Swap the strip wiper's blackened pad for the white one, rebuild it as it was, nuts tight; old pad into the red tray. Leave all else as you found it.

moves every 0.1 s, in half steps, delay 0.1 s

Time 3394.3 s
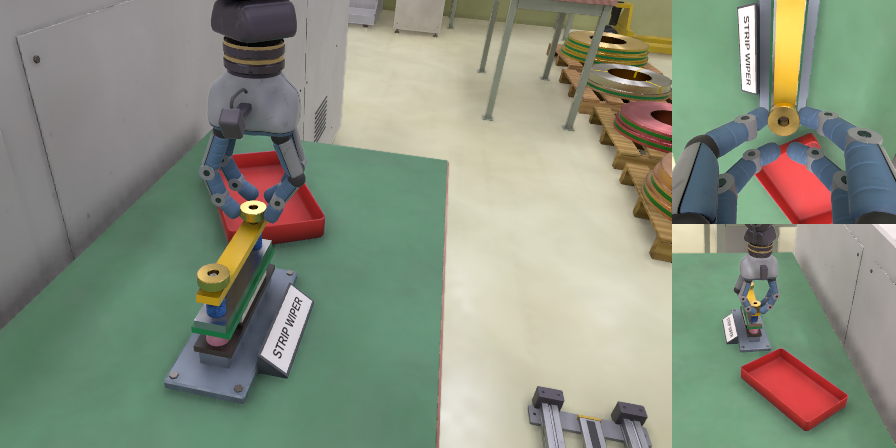C533 R483576380500600500401500490024t519480647i518520647m482511644r482488644e537458326

R483500494502388500500t499506498i501493498m500502501r500498501
R485500492502388500500t499507498i501492497m500501500r500499500
R486500487500388500500t499509497i501490497m500499499r500501499
R492500485500388500500i501491497m500499499r500501499
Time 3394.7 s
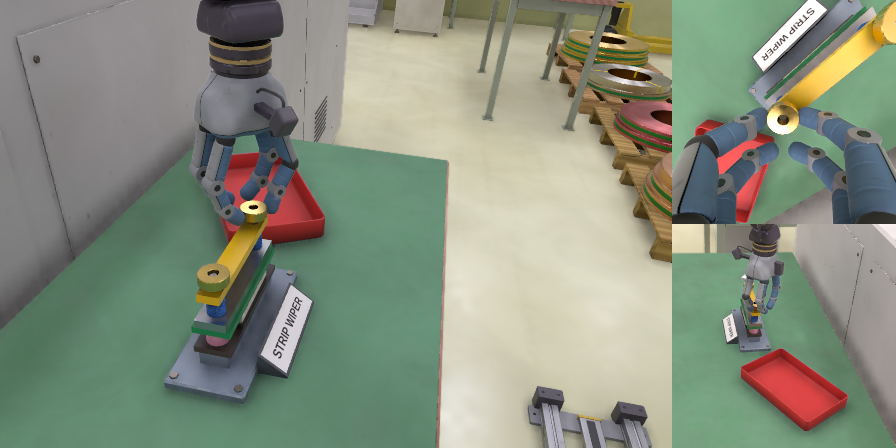C533 R480576379500600500437500423025t519479647i518520647m482512644r482487644e535458325

R492500485500388502500i501490497m500498499r500502499
R498500482500386500500t500511497i501487496m500496499r500504499
R500500482502386500500t499513496i501485495m500494498r500506498
R500500484502398502500i501485495
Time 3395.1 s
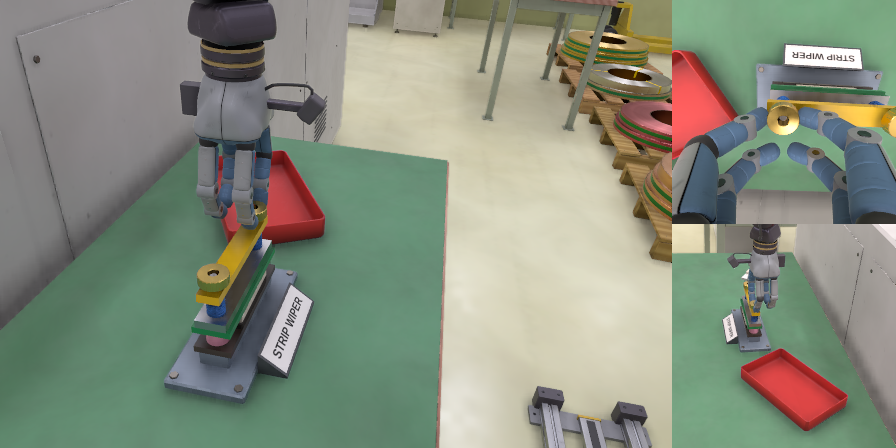C533 R479576376500600500510500401024t519480647i518520646m482509643r482489643e535458323

R505500487500418500500t499511496i501487495m500499499r500501499
R505500491500446500500t499509497i501489497m500503501r500497501
R504500496500474500500t500506498i501494498m500507503r500493503
Rt500505498i501496499m500508503r500492503
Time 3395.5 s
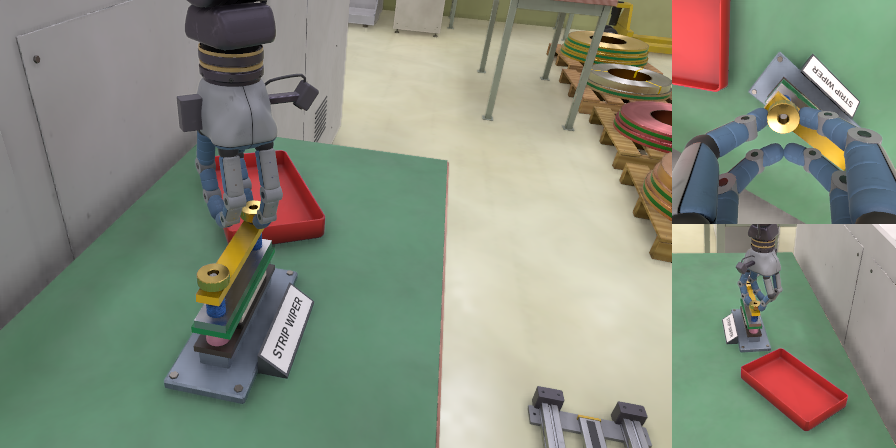C533 R480576373500600500557500418024t519480647i518520646m482508643r482491643e536457322

Ri501495499m500505502r500495502
Rt499507498i501493498m500501500r500499500
R498500500500504500500t500504499i500496499
R498500500500508500500t500500501i500500499m500498500r500502500
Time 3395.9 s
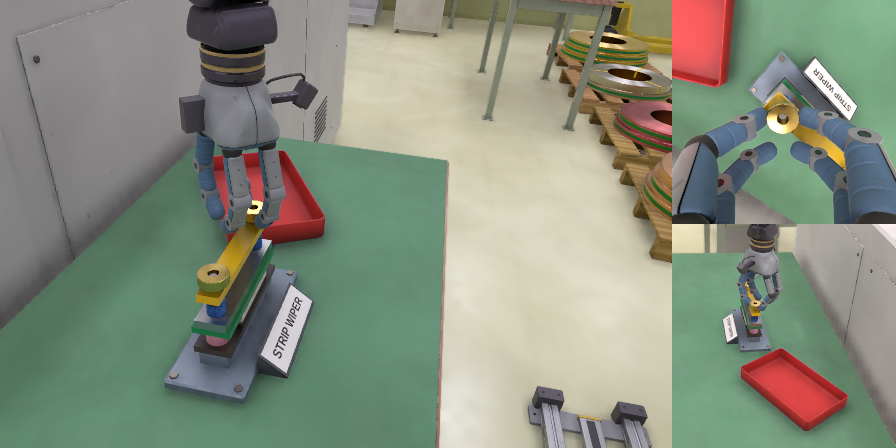C533 R480576373500600500558500418025t519479647i518520647m482513645r482485645e536457322

R498500502500520500500t500499500i500501500m500499500r500501500
R498500504500534500500i500501500m500501500r500499500
R497500508498560500500t500499499i500501500
R495500513498588500500i500502500m500502500r500498500
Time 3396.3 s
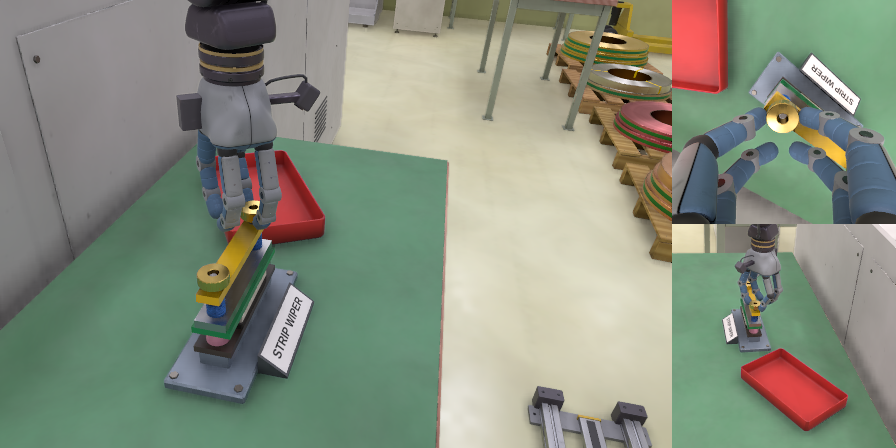C533 R479576374500600500542500409028t519477647i518522647m482513645r482486645e536457323

R498500516500608500500t500496499i500505500m500506500r500494500
R502500518500614500500t500493500i500507500m500512501r500489501
R506500517498616500500t500495500i500505500m500512501r500489501
R508500515498616500500t500498500m500509501r500492501
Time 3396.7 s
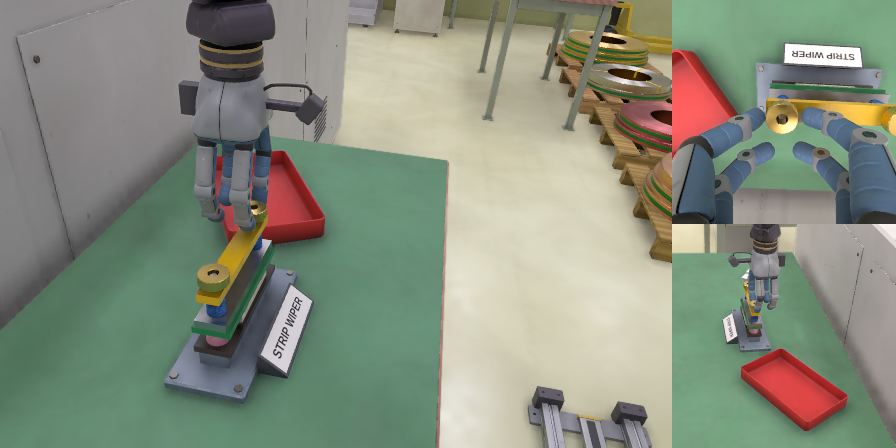C533 R479576377500600500470500405038t519472647i518527647m482520645r482478645e535458325

R512500513498616498500m500505501r500496501
R514500513500616498500m500503501r500498501
R515502510500616500500
R517500504500616500500
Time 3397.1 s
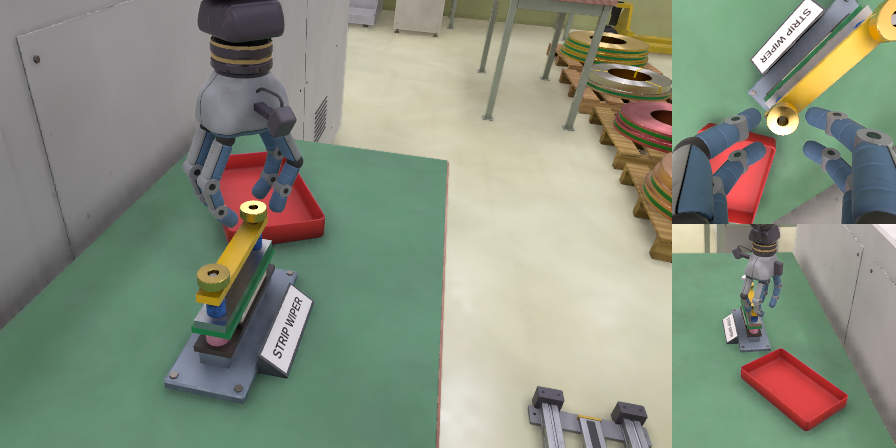C533 R481576380500600500410500457041t519471647i518528647m482527646r482473646e536458326

R518500500498616500500
R516500498498616500500
R516500496498616500500
R515500492500616500500
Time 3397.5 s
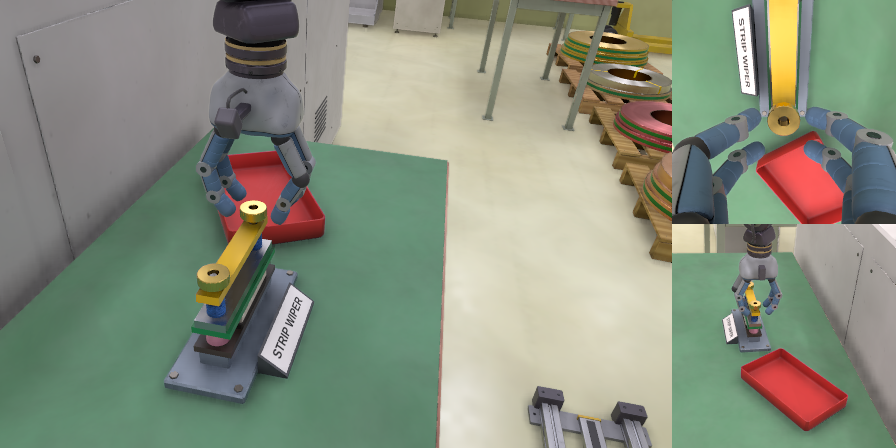C533 R484576380500600500403500526041t519471647i518528647m482528647r482472647e538457325

R515500488500616500500
R510500485500616500500
R506502483498616500500
R504500483498616500500
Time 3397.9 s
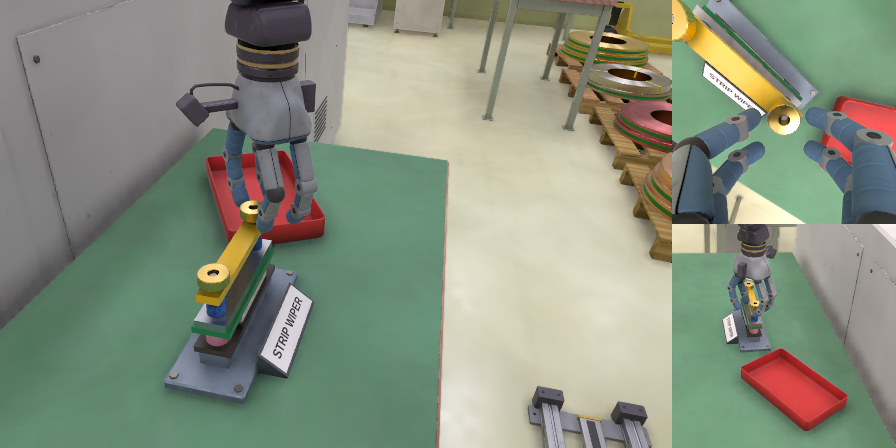C533 R487576377500600501462499592041t519471647i518528647m482528647r482472647e540455323

R500500484498616500500
R498500482498616498500
R492500483498616498500
R490500485500616500500
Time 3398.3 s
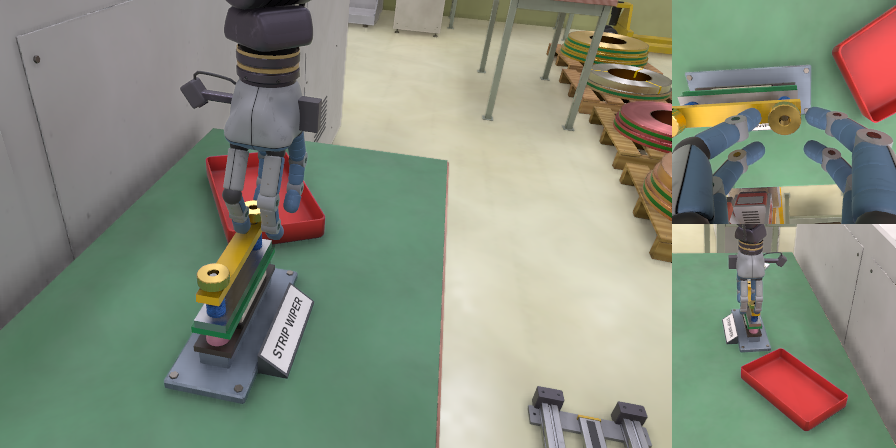C533 R487576374500600500541500591041t519471647i518528647m482528647r482472647e540455322

R486500487500616500500
R487500489500616500500
R483500494498616500500
R484500498498616500500
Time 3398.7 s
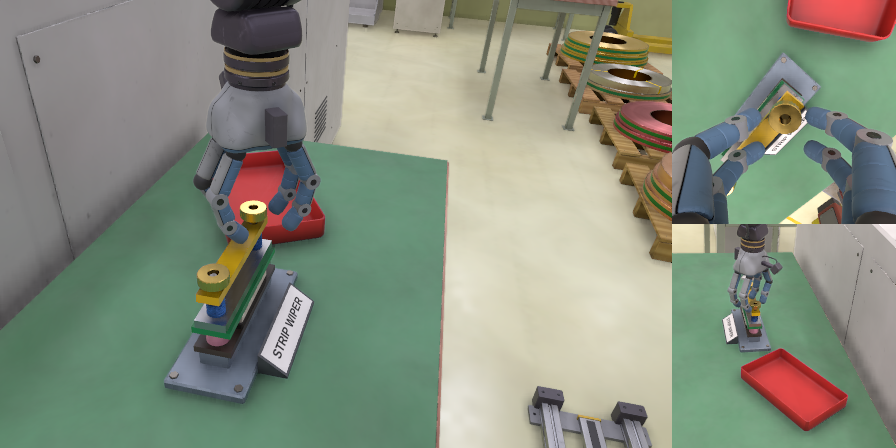C533 R485576371500600500594500533041t519471647i518528647m482528647r482472647e539455321

R482502502498616500500
R484500504500616500500
R486500504500592500500
R492500501500548500500
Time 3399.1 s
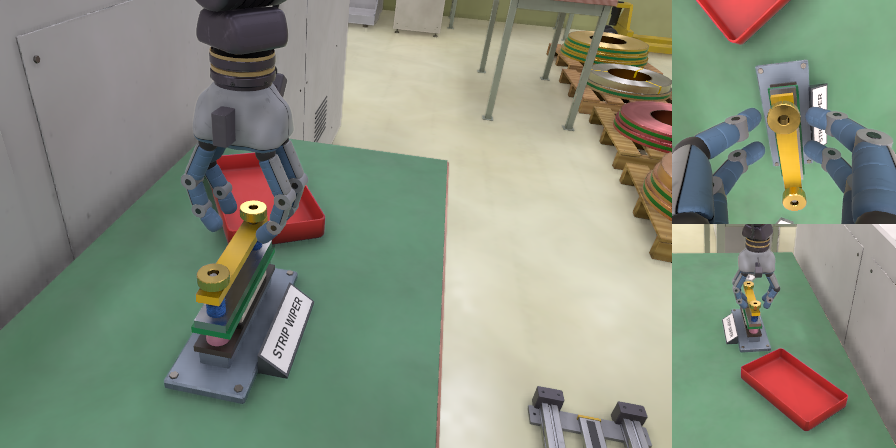C533 R481576372500600500589501455041t519471647i518528647m482528647r482472647e537456321

hold
hold
hold
Rt500504500i500497500m500497500r500503500
Rt500507500i500493500m500495500r500505500
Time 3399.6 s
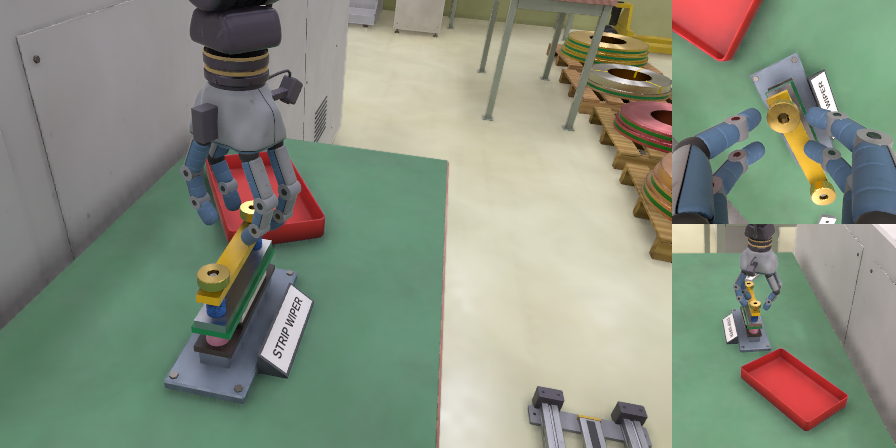C533 R481576372500600500583501445041t519471647i518528647m482528647r482472647e537456321

Rt500505500i500495500r500505500
Rt500505500i500495500m500495500r500505500
Rt500505500i500495500m500495500r500505500
Rm500495500r500505500
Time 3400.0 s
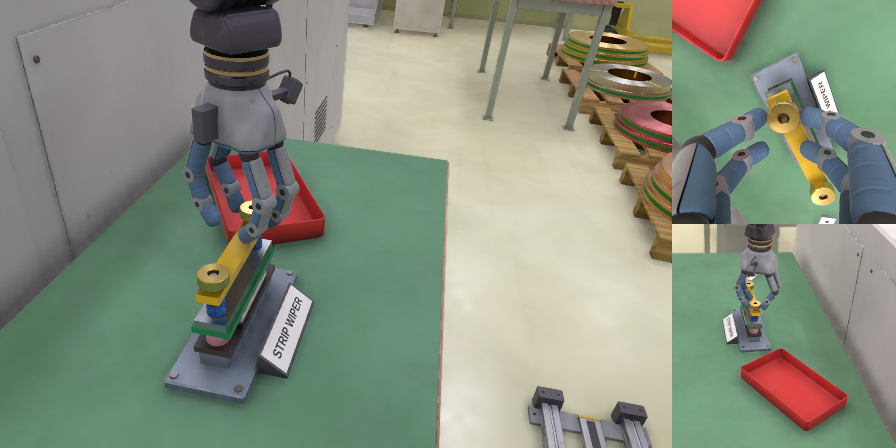C533 R481576372500600500583501445029t519478647i518523647m482523647r482477647e537456321

Rt500504498i500494498m500495498r500505498
Rt500508496i500488495m500490496r500510496
Rt500511495i500483493m500487494r500513494
Ri500484494m500489496r500511496
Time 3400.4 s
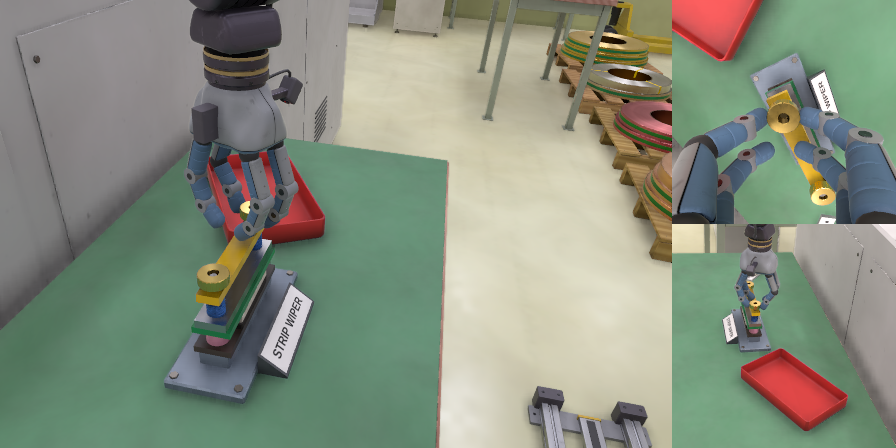C533 R481576372500600500584501445025t519479646i518521646m482516645r482484645e537456321

R502498500500496500500t500512497i500483495m500493498r500507498
R502498500500486500500
R504498500500470500500
R508500497500450500500
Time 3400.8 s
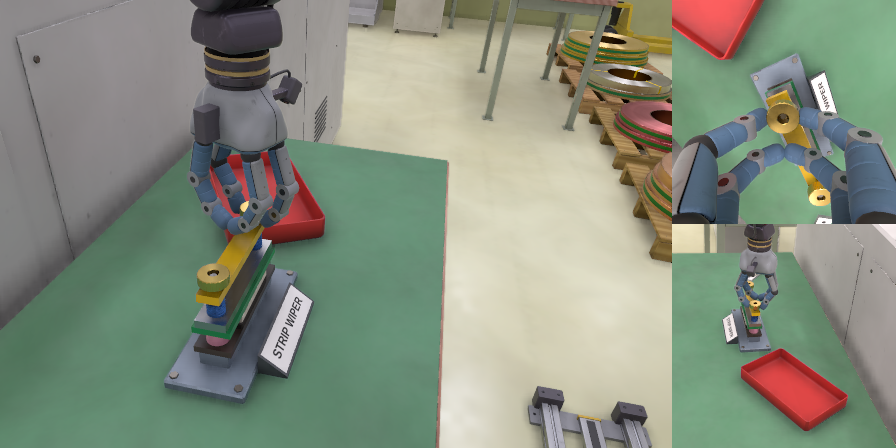C533 R481576372500600500587500450024t519480647i518520647m482507642r482493642e537456321

R512500497500426500500t499509496i500486495m500501500r500499500
R516500498502402500500t499507497i500489496m500503501r500497501
R516500500502388500500t499506498i500491497m500505502r500495502
R517498504502382500500t499508497i500490496m500503501r500497501
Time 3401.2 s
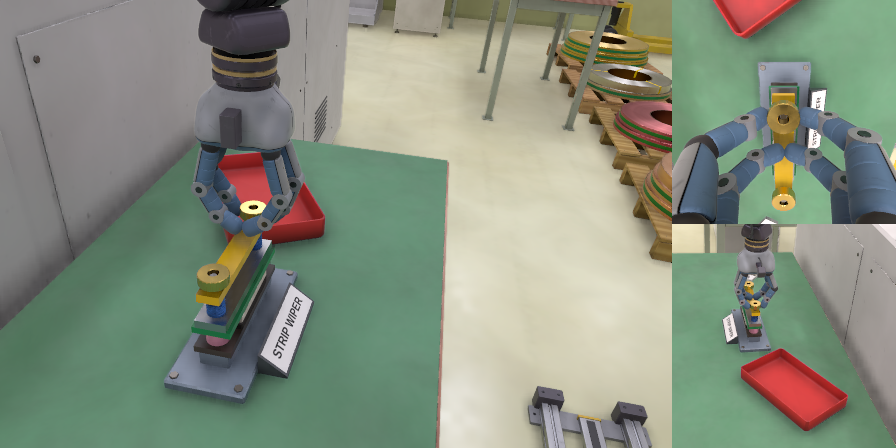C533 R484576371500600500600500504024t519480646i518520646m482508642r482492642e539455321

R515498508500382500500t500511496i500485495m500497499r500503499
R513500511500380500500i500483494m500494498r500506498
R512500513500380500500t500512496i500481494m500493498r500507498
R510500515502380500500
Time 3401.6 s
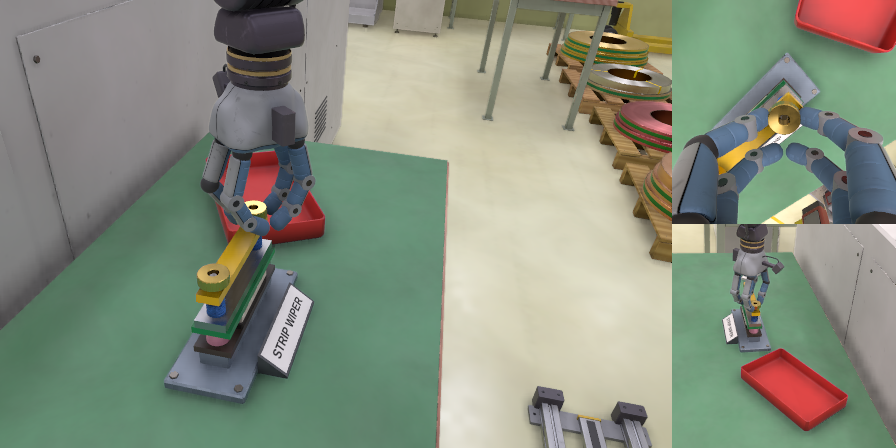C533 R487576373500600500565500576024t519481646i518521646m482507642r482493642e540455322

R508500515502382500500i500483494m500498499r500502499
R504500516500382502500t499510497i500485495m500499500r500501500
R498500518500380500500t499509497i500486495m500501500r500499500
R498500516500380500500t499507498i501488496m500503501r500497501
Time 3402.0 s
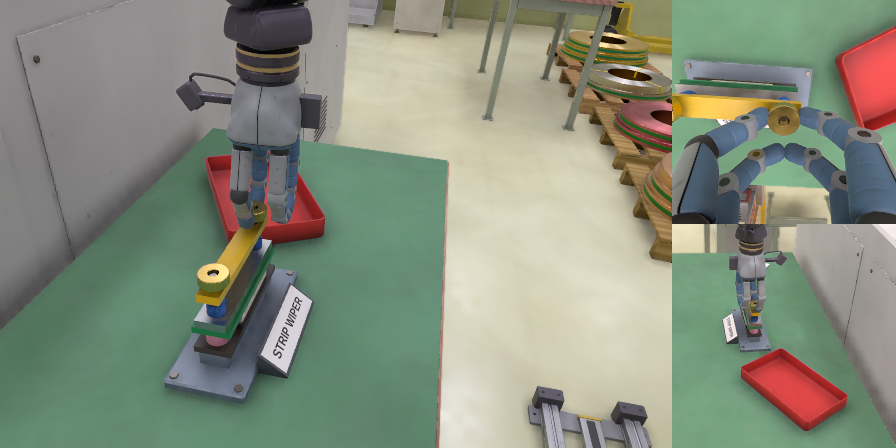C533 R487576376500600500488500599024t520481646i518521647m482507642r482493642e540455323

R492500515502380500500t499506498i501490497m500504501r500496501
R489500513502380500500m500504502r500496502
R487500512502380500500i501491497m500504501
R483500508500382500500t499507498i501489497m500501501r500499501
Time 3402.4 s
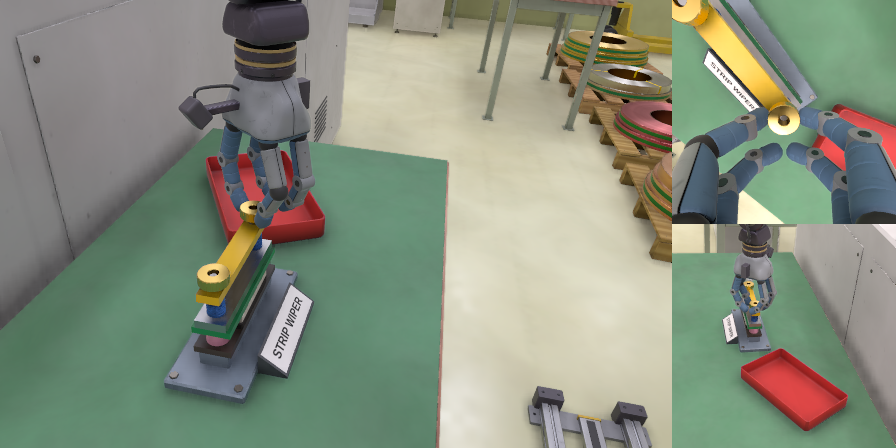C533 R486576379500600500419500558024t519480647i518521647m482511644r482489644e538457325

R483500506500382500500i501489497m500499500r500501500
R482500500500382500500i501490497m500499500r500500499
R482500500502380502500t499506498i501492498m500501500r500499500
R482500498502380502500i501493498
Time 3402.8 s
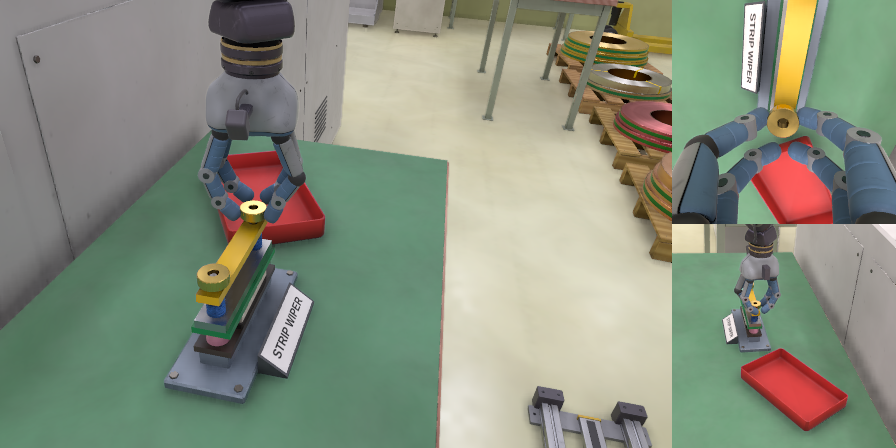C533 R483576379500600500401500490024t519480647i518520647m482511644r482489644e537458326

R485500492502382500500t499505498i501494498m500504501r500496501
R486500487502382500500i501494498m500502501r500497501
R490500483500382500500i501494499m500502501
R492498483500380502500t500507498i501491498m500499500r500501500
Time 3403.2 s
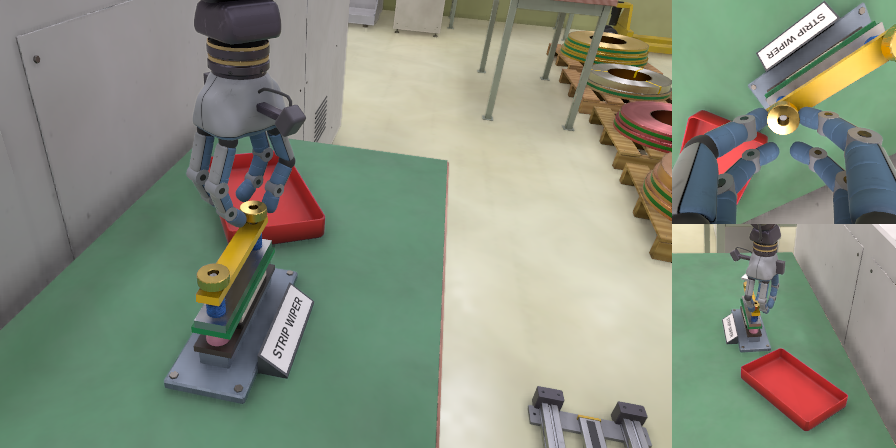C533 R480576378500600500440500420025t519479647i518521647m482514645r482486645e535458325

R496500482500382500500t500509497i501489496m500496498r500504498
R500500482502382500500t500508498i501491497m500497499r500503499
R500500484502394500500t499509498i501490497m500497499r500503499
R505498487500414502500t499507498i501492497m500501500r500499500
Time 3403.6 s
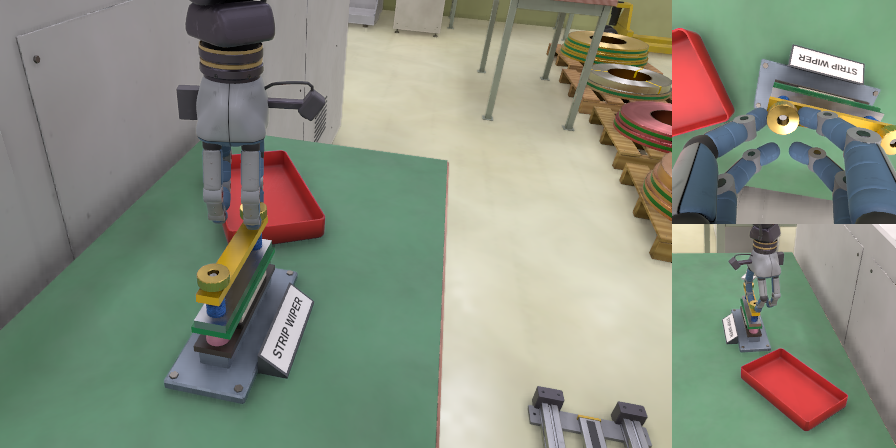C533 R479576375500600500528500404025t519479647i518520647m482511644r482489644e536457323

R503500492500444500500i501492497m500501500r500499500
R502500496500474500500t500506498i501493498m500503501r500497501
Ri501494498
Rt500507498i501493498m500501501r500499501
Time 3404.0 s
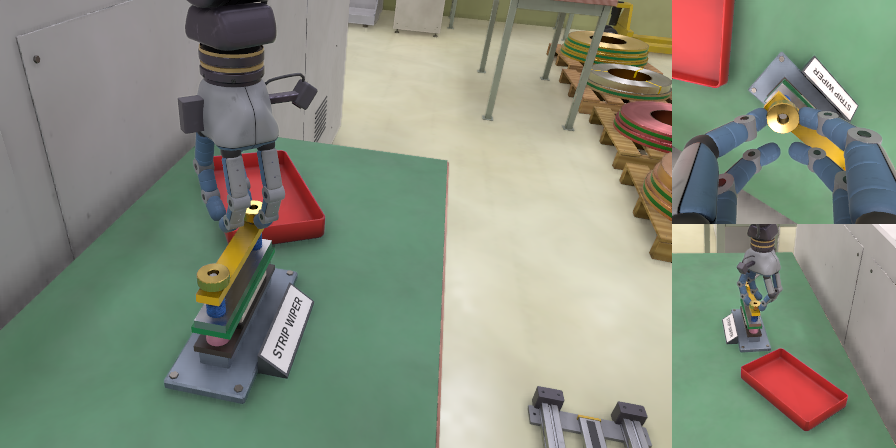C533 R480576373500600500558500418025t519479647i518520646m482512644r482488644e536457322

Rt499508497i501491497m500498499r500502499
R500500500500504500500t500504499i500495499m500499500r500501500
R500500500500508500500t500499500i500499500
R498500502500520500500i500501500m500502500r500498500
R498500504500534500500t500499500i500501500m500502500r500498500
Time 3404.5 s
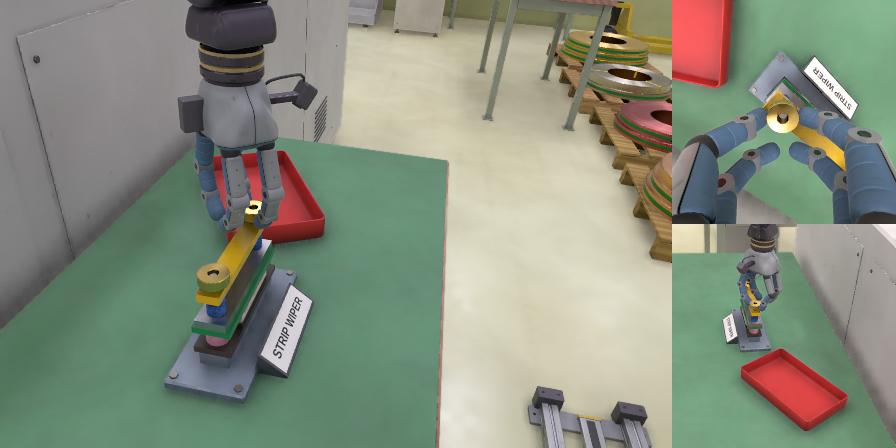C533 R479576373500600500555500416026t519478647i518520647m482512645r482488644e536457322

R497500508500558500500i500502500m500503500r500497500
R498500514498586500500t500499500
R498500516498606500500t500496500i500505500m500506501r500494501
R502500518498614500500t500493499i500507500m500511501r500489501
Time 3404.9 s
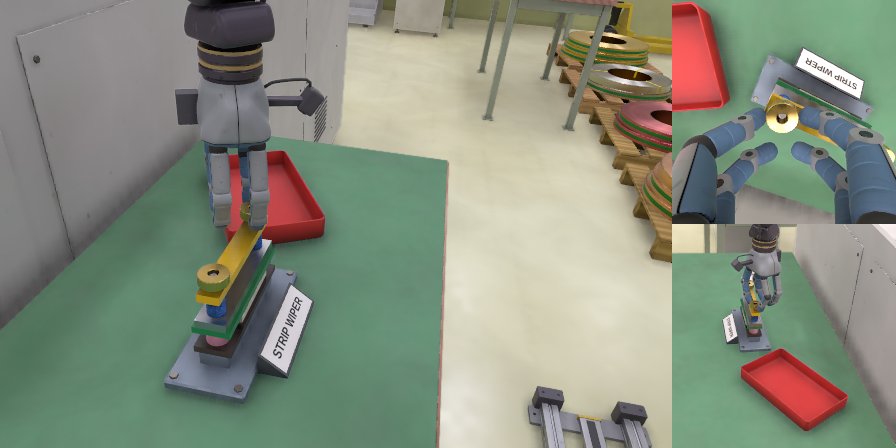C533 R479576375500600500510500401030t519477647i518522647m482515645r482485644e535458324

R504500516500614500500t500495500i500505500m500511502r500489502
R508502515500614498500t500498499
R510500513498614498500m500505501r500495501
R514500513498616500500
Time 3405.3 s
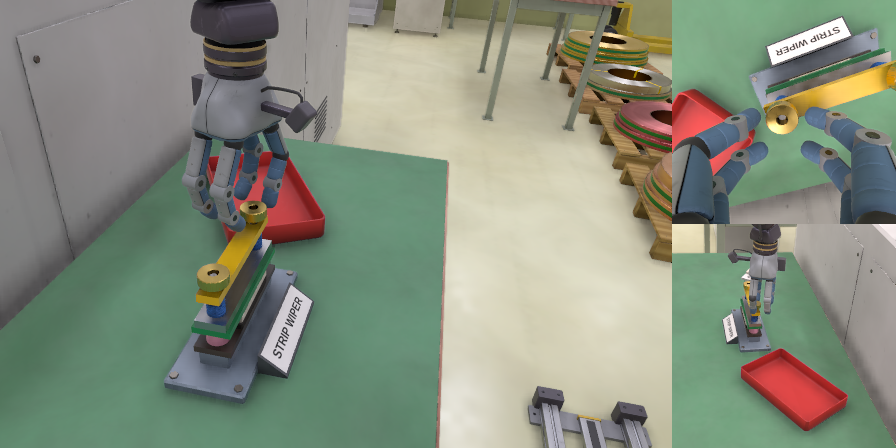C533 R480576378500600500444500417041t519471647i518528647m482525646r482475646e535458325

R515500510500614500500
R517500506500614500500
R516500502500614500500
R518500498498614500500
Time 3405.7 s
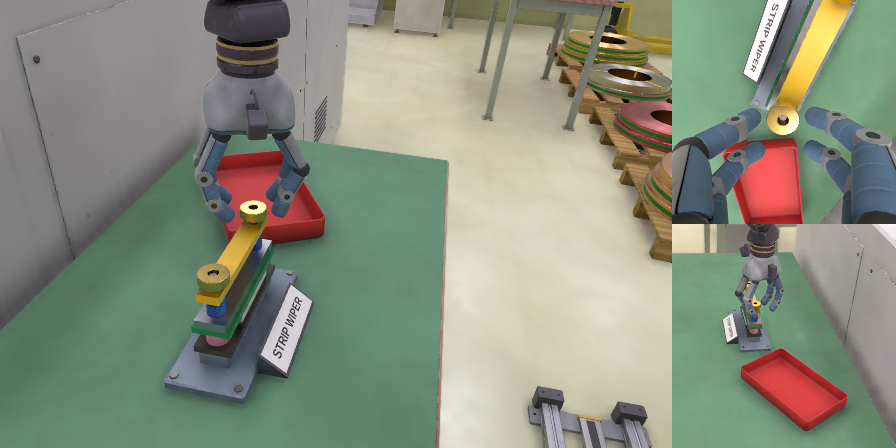C533 R483576380500600500400500493040t519472646i518528647m482528647r482472646e537458326

R515502494498614500500
R515500492498614500500
R513500488500614500500
R511500489500614500500
